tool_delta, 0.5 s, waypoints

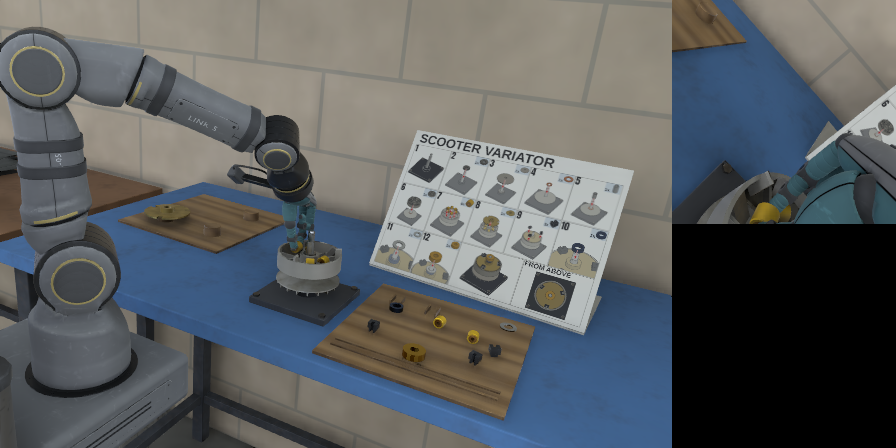R -33 355 923, 0 100 0, 45 0 89, 3, tips 13 28 104, 13 50 105, 6 37 53. Base. Camera 456, 3 32 95, 100 -9 0

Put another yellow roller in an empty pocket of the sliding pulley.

R499500508497500506498t501510497i502491497m500500500 B500500500
